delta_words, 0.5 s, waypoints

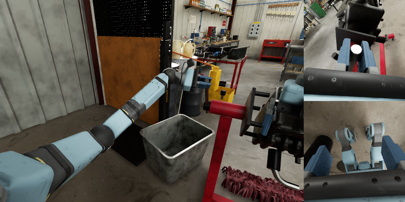R 287 188 246, 0 100 0, 77 0 -64, 94. L 249 209 658, 97 11 -23, -24 66 -71, 18. Camera 1221, 0 41 91, 100 0 0

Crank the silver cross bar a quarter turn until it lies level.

R up 1 near 1 tipaway 0 L left 20 down 67 near 48 tipaway 22 cw 8 tipleft 1 close 18
